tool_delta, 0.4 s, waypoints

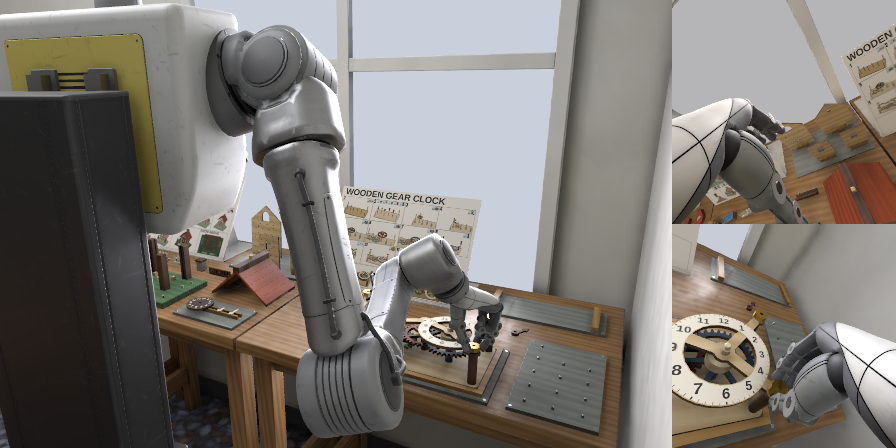R 253 511 884, 6 100 3, 90 -6 43, 14, tips 16 36 134, 26 67 135, 7 66 135, -11 46 60. L -285 237 1385, 0 100 0, -33 0 -94, 104, tips 9 10 133, 25 -112 135, 6 -113 135, -11 -113 131. Base. Camera 607, -1 29 96, 100 2 0

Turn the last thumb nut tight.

R502501500500499519486t504538482i496481492m499483491r500499501 L500500500 B500500500
